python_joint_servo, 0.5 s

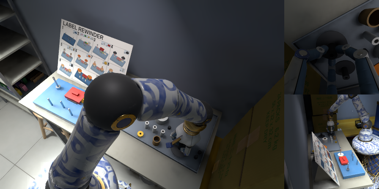R joints 54 22 -3 113 1 45 -68, 290 -347 58, 0 0 -100, 98 17 0, 17, tips 0 -16 147, 15 9 146, -14 9 146. Torso joints 506. Camera -12 -192 756, 61 5 -79, 12 -99 4
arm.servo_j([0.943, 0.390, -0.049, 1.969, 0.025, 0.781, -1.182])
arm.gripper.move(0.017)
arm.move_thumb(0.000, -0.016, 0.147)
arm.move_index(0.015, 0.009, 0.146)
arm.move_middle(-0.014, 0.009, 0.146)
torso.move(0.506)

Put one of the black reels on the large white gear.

arm.servo_j([0.837, 0.149, -0.005, 1.992, 0.003, 0.994, -1.092])
arm.gripper.move(0.002)
arm.move_thumb(0.000, 0.004, 0.135)
arm.move_index(-0.009, -0.006, 0.129)
arm.move_middle(0.009, -0.006, 0.130)
